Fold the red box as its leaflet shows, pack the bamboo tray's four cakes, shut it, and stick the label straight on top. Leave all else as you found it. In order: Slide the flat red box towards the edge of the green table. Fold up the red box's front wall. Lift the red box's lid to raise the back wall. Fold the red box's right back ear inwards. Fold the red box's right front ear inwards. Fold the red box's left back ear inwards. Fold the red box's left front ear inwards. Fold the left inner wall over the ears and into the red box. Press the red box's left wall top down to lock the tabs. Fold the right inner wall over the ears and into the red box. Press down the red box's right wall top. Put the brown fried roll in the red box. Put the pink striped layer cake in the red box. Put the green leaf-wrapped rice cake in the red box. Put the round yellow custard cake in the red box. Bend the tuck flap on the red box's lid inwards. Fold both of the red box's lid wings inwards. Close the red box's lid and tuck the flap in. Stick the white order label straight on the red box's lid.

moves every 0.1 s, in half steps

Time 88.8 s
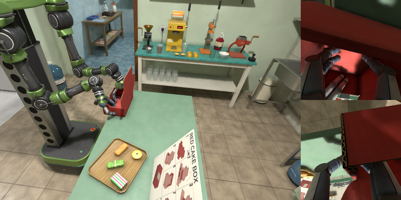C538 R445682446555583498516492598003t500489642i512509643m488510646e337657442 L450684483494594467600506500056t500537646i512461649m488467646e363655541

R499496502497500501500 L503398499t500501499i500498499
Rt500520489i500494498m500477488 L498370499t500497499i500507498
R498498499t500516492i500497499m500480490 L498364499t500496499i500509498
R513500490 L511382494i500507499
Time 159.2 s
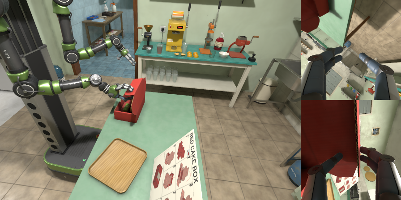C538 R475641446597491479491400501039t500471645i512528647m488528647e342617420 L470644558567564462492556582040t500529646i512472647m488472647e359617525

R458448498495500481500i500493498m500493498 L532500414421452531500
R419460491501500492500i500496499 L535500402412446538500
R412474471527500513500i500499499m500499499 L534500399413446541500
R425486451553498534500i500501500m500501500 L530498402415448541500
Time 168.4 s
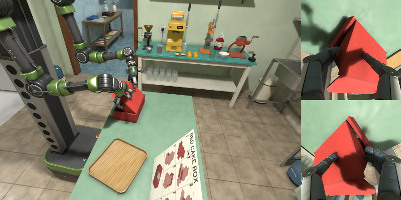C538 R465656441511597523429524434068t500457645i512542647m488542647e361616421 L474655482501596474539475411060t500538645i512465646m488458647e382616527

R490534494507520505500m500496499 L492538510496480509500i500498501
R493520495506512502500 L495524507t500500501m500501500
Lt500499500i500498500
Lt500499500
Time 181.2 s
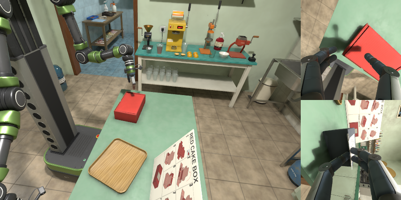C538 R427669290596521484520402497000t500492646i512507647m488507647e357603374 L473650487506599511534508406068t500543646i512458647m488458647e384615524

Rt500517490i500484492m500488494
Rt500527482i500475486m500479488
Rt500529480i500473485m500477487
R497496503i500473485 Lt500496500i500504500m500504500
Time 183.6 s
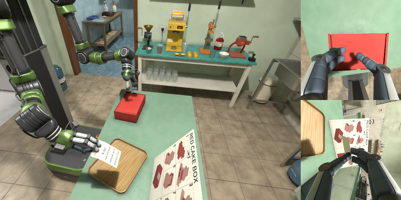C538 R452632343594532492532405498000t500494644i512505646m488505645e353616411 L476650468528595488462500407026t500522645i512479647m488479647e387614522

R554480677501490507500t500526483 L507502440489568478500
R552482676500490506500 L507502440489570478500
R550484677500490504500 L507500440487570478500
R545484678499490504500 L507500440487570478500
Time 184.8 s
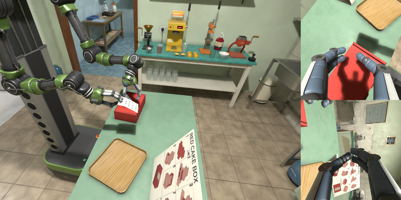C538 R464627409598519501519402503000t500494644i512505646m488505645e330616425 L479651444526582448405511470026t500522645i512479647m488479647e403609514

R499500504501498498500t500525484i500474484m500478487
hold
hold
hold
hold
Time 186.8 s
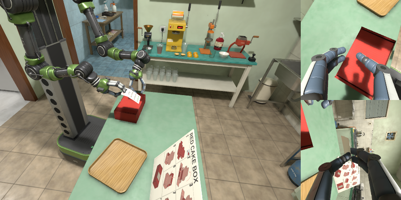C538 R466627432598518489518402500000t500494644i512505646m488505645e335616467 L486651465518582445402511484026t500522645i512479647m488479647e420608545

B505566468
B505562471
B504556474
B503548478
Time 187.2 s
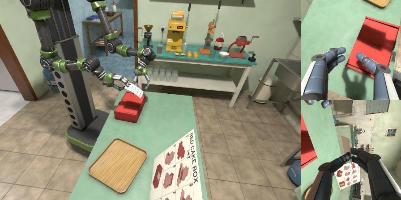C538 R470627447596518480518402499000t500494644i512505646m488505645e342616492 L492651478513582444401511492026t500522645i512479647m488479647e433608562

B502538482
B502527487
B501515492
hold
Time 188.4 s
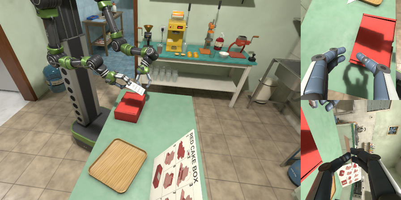C538 R470632454595520477520402497000t500494644i512504646m488505645e343615505 L492652480506578437401512505026t500522645i512479647m488479647e440608570

R440642536507498516500 L425518429439582491500
R454608529 L441514448453562494500
R471564519 L464506471
R487526510
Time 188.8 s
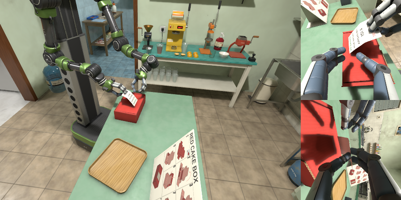C538 R462650458594527478526404494000t500494644i512504646m488505645e337614508 L482654471483559421409521535026t500522645i512479647m488479647e444605565

hold
L497498501498502499500
hold
hold
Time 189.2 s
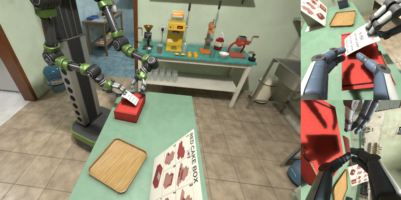C538 R462651459594527478527404494000t500494644i512504646m488505645e336613508 L482654470481557420410522537026t500522645i512479647m488479647e444605565

R498518499503500508500 L497500501
R498538499506500517500 L494500498501500498500
R498546499508500533500 L487504480
R496542500511500548500 L479510461
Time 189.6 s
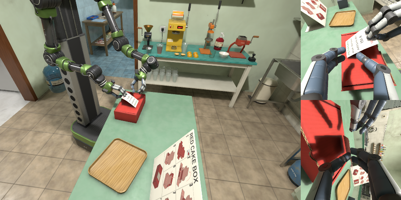C538 R462656459591534479534406492000t500494644i512504646m488505645e339614507 L481654470481557420410522537026t500522645i512479647m488479647e444605565

R496532500513500555500 L473522444
R497526501514502557500 L471534439
R500522500513500555500 L477542454
R502520501510500549500 L484548474
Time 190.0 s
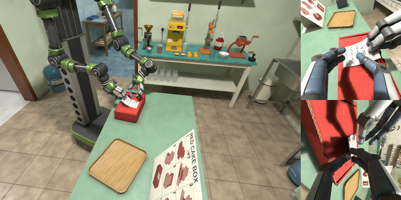C538 R461661459578560482558420486000t500494644i512504646m488505645e349616501 L477658461481558420410522537026t500522645i512479647m488479647e445602559

R502514501507500535500 L495546491
L496542500
L499536502
L497532503
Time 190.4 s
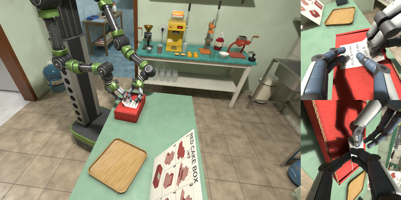C538 R461664459568572484570430483000t500494644i512504646m488505645e356617498 L477665460481557420410522537026t500522645i512479647m488479647e447600557

hold
L499518504
L499514504t500502501
hold
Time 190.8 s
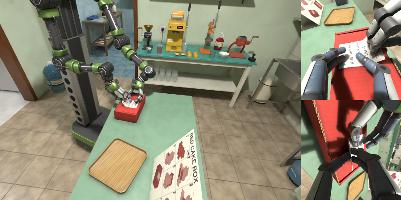C538 R461664459567572484570431483000t500494644i512504646m488505645e356617498 L477666460481557420410522537024t500520644i512479647m488479647e448599556

Lt500503502
hold
Rt500519490i500479488m500482490
Rt500507497i500493496m500494497 Lt500504502
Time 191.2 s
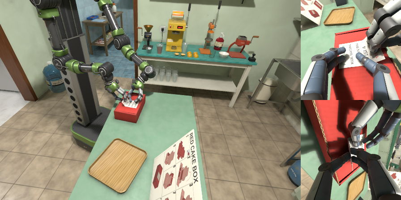C538 R461664459567572484570431483000t500494644i512504646m488505645e356617498 L477666460481557420410522537025t500521645i512479647m488479647e448599556

Rt500499500i500501500m500501500
Rt500498500i500502500m500502500
Rt500497500i500503500m500503500 Lt500505501
Rt500497499i500504500m500504500 Lm500500499
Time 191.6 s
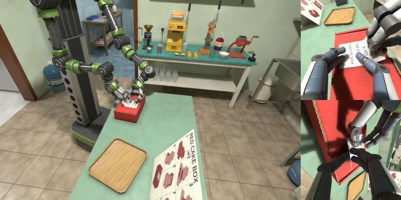C538 R461664459567572484570431483000t500490645i512506646m488507645e356617498 L477666460481557420410522537025t500521645i512479647m488479647e448599555

Rt500493500i500509500m500507501
Rt500492500i500508500m500507501 Lt500505502
Rt500493500
Rt500495500i500503500 Lt500506502
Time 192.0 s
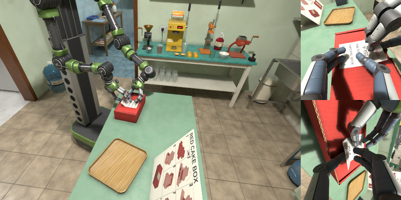C538 R461664459568572484570430484016t500481645i512514646m488514646e356617498 L477666460481557420410522537025t500521645i512479647m488479646e448599555

Rt500497500 Lm500500501
Rm500501500
hold
Rt500501500 Lt500506502
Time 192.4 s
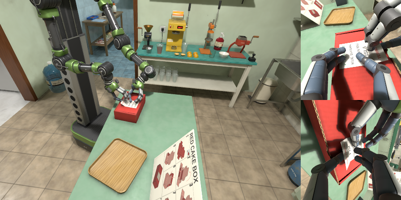C538 R461664459568572484570430484020t500478645i512515646m488516646e356617498 L477666460481557420410522537025t500521645i512479647m488479646e448599555

Rt500502500 Lt500506502
hold
Rt500502500 Lt500507502
Rt500502500
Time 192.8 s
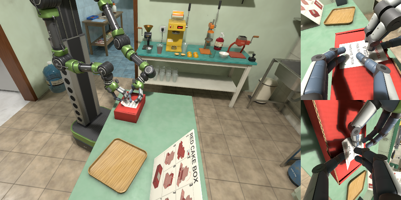C538 R461664459568572484570430484018t500480645i512515646m488516646e356617498 L477666460481557420410522537025t500521645i512479647m488479647e448599555

hold
hold
R501498498t500501500
Lm500499500
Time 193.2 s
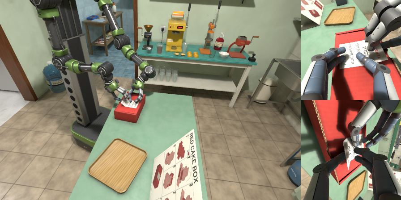C538 R461664459568572484570430484017t500482645i512515646m488516646e356617498 L477666460481557420410522537025t500522645i512479647m488479647e448599555

hold
R498500499 Lt500507502
hold
hold
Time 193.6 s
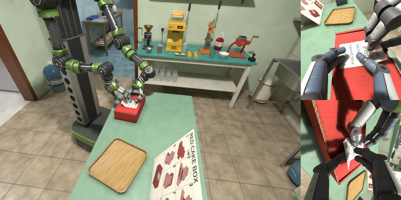C538 R461664459568572484570430483017t500482645i512515646m488516646e356617498 L477666460481557420410522537025t500522645i512479647m488479646e448599555

R496496500t500501500 Lt500508502m500499501
R493494501t500500501
R488492502
R486494503t500501500 Lm500498501
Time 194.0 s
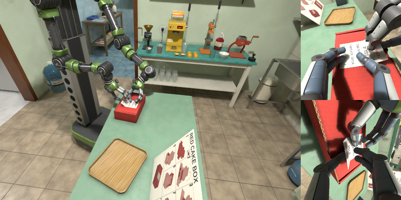C538 R461663459568572484570430484018t500481647i512515646m488516646e356617498 L477666460481557420410522537026t500522645i512479647m488480647e448599555

R481494505
R476496506
R474496507t500503498
R472496506 Lm500499500
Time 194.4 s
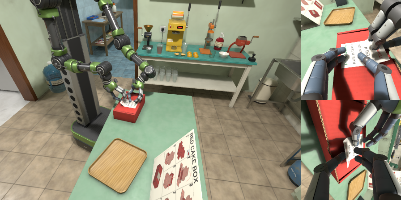C538 R459663459568572484570430484018t500480647i512515646m488516646e354617499 L477666460480556420410522537030t500526646i512479647m488478647e448599555

R470496505 Lt500503501m500500499
R467494506t500503498 Lt500500501m500501499
R464494509 Lt500500501
R464492509 Lt500499501
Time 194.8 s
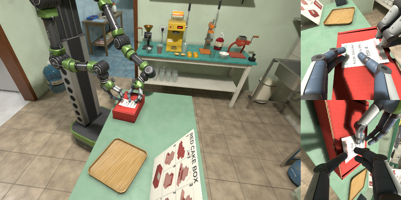C538 R454662460568572484570430483015t500483645i512515646m488516646e350616501 L476666460480556420410521537030t500525646i512479647m488479646e448599555

R471494508 L501516503
Lt500499500
Lt500498500
hold
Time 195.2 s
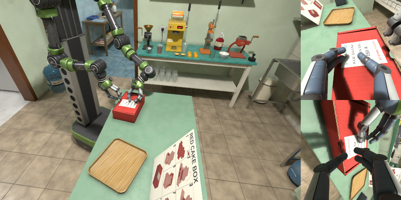C538 R450661461568572484570430484015t500484645i512515646m488516646e347616503 L476666460480556420410521538029t500525646i512479647m488479646e448599555

R500500500 Lt500498500
Lt500497500
hold
Lt500496499
hold
Lt500496499
Lt500496500
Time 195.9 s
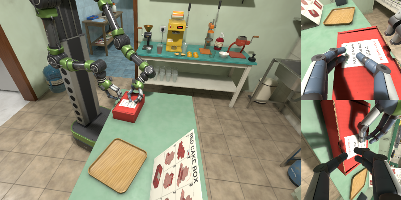C538 R450661461568572484570430483015t500484645i512515646m488516646e346616503 L477666460480557420410522537025t500522645i512479647m488479646e448599555

R502500501
Lm500499501
Lt500500501
Lt500501500
hold
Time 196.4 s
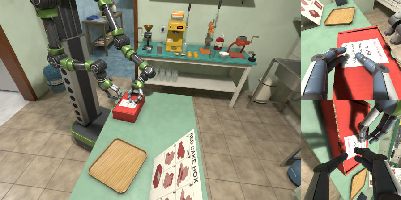C538 R450661461568572484570430483015t500484645i512515646m488516646e347616503 L477666460481557420410523537023t500520645i512479647m488480646e448599555

R487494499t500490500i500510500m500509500 L500502504t500502500
R461484495t500482500i500518500m500517500 L500482504
R434466482 L474466511t500502501m500498502
R413448463t500491500 L427456520502504501500t500502500
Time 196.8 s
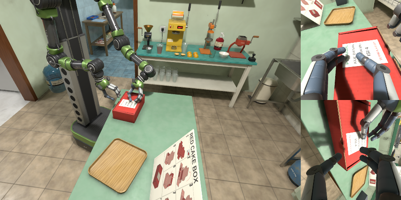C538 R445659459568572484570431483046t500468645i512531646m488530646e344615505 L476664460481558420410522537026t500522646i512479647m488478647e446601557

R417446460 L406470525500506500500t500501500m500501500
R439460469i500501500 L422498523m500501499
L456524513
L485538505
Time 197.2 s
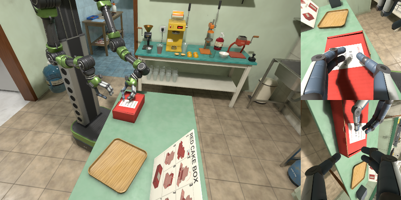C538 R435653455568572484570430484050t500466645i512533646m488533646e341614510 L465664463480558421411522539026t500522646i512479647m488479647e437607563

L497536501
hold
L499510504
hold
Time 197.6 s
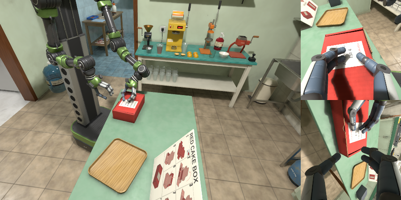C538 R436653455568572484570431483050t500466645i512533646m488533646e341614510 L465667463479557421411523539026t500522645i512479647m488479646e438607563

hold
hold
hold
L499476504t500506500i500495500m500496500
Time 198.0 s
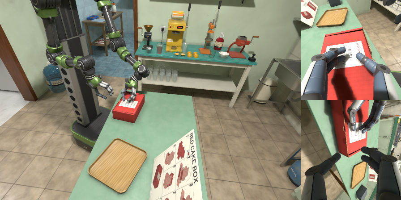C538 R436653455568572484570430483050t500466645i512533646m488533646e341614510 L465667463479557421411523540026t500522645i512479647m488478646e438607563

L500444504t500515500i500488500m500487500
L506402507t500515500m500487500
L517376511t500508500m500492500
L529374520t500501500m500498500
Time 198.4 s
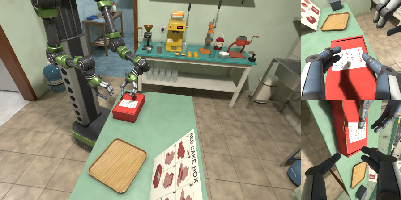C538 R436653455568572484570431483050t500466645i512533646m488533646e341614510 L466653464479558421411522539051t500536645i512468647m488467647e436608565

L535388525
L530422521
hold
hold
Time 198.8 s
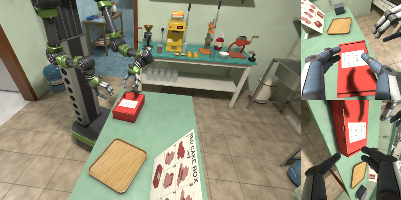C538 R436653455568572484570431483050t500466645i512533646m488533646e341614510 L471642466479558421411522539050t500534645i512467647m488467647e438608566

hold
hold
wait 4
L498500499
hold
